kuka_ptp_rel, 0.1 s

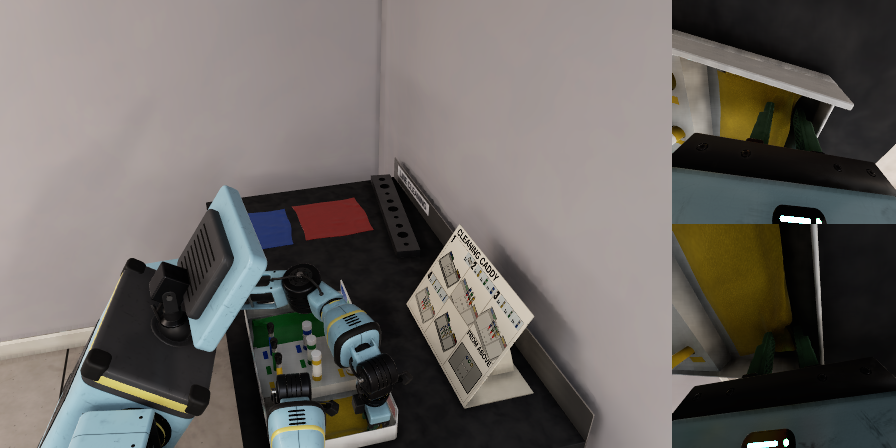R joints 121 31 -88 126 -87 79 -98, 371 -45 30, -5 22 -97, 22 -95 -23, 28. L joints 130 -2 -102 65 -79 95 -102, 549 -10 31, -5 21 -98, 21 -95 -22, 28. Torso joints 342. Base. Camera 448 -1026 1216, 3 85 -53, 100 -4 -2

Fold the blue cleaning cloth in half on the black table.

R: PTP_REL {A1 0.75, A2 -0.31, A3 0.38, A4 -0.22, A5 0.85, A6 0.92, A7 0.17}
L: PTP_REL {A1 0.43, A2 0.49, A3 0.58, A4 0.61, A5 0.18, A6 -0.15, A7 0.18}
